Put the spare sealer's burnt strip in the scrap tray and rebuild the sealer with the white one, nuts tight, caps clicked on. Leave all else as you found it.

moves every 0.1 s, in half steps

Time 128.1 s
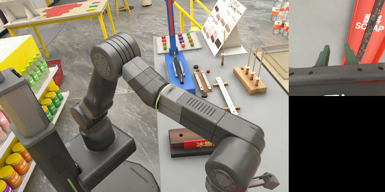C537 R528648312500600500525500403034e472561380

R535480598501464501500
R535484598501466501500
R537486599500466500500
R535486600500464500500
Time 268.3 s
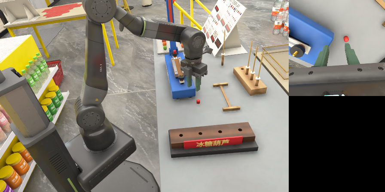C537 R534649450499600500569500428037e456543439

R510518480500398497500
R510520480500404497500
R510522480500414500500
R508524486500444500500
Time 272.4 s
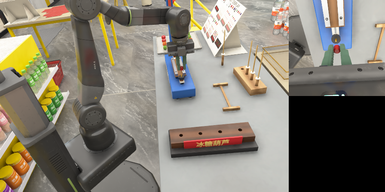C537 R523632468500600500600500502015e442539439

R496506504
hold
R499502499
hold
hold
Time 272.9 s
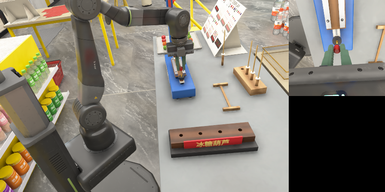C537 R522633469500600500600500502015e442539439

R500512500
R500524500
R499528501
R497524500
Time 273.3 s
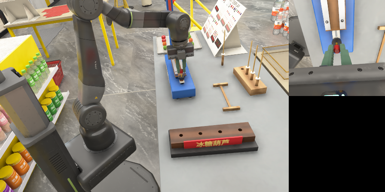C537 R523636469500600500600500502015e444539440

R499518499
R499512499
R499506499
hold
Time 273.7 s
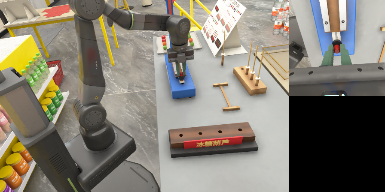C537 R523640469500600500600500502015e445540441

hold
R499504501
R499510501
R499514499
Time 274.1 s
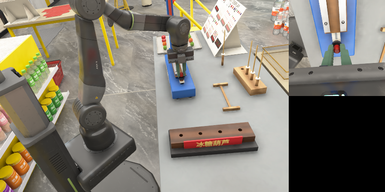C537 R523641469500600500600500503015e445540441

R499518499
R499524499
R499528499
R499528499
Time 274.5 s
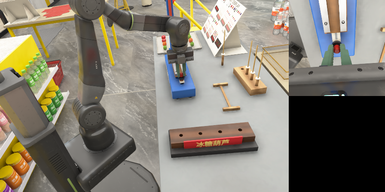C537 R523642469501600500600499503015e446540441

hold
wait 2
R499514499
R499506499
R499500499
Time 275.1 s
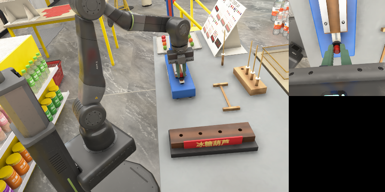C537 R523642469500600500600500503015e446540441

R499496499
hold
hold
R499496499500500500523
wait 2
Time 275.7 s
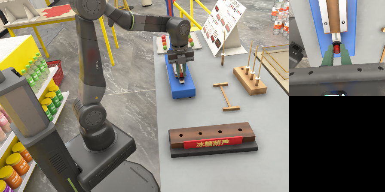C537 R523642469500600500600500503015e445540441

hold
hold
hold
R497492500
R497480500
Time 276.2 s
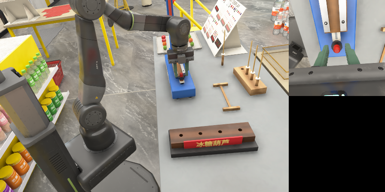C537 R523641469500600500600500503038e445540441

R499462499
R500444497
R497434486
R493428466
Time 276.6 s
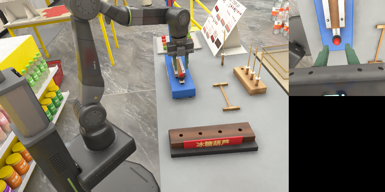C537 R522630468500600500600500502038e441539438

R489432447
R486440433
R484450426
R486454427
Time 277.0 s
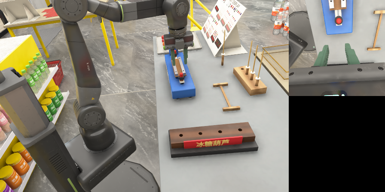C537 R520617454500600500600500502038e433536431

R488460440
R491472459
R496486478
R498494490
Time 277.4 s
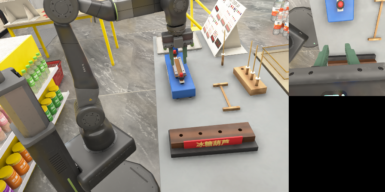C537 R518611444500600500600500503038e428536429

hold
hold
hold
hold
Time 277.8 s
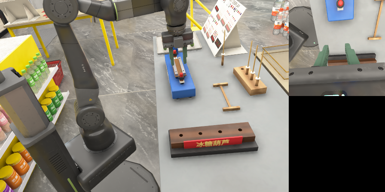C537 R518611444500600500600500503038e428536428

hold
hold
hold
hold
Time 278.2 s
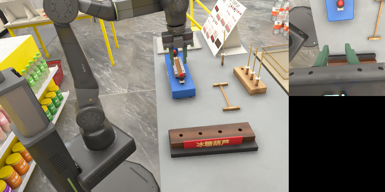C537 R518611444500600500600500503038e428536428

done
